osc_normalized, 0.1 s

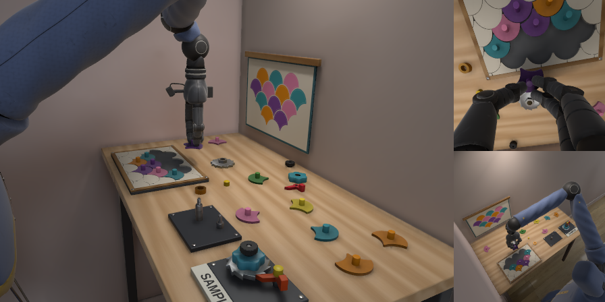R 674 49 94, -1 -1 -100, 33 95 -1, 6, tips 0 -15 176, 15 14 178, -15 13 177. Base. Camera 224 -878 395, 49 81 -32, 86 -51 2

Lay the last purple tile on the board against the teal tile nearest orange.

[-0.074, 0.159, -0.004, -0.008, -0.001, -0.082, 1.00, 0.000, 0.000, 0.000, 0.000, 0.000, 0.000, 0.000, 0.000, 0.000, 0.000, 0.000, 0.000]
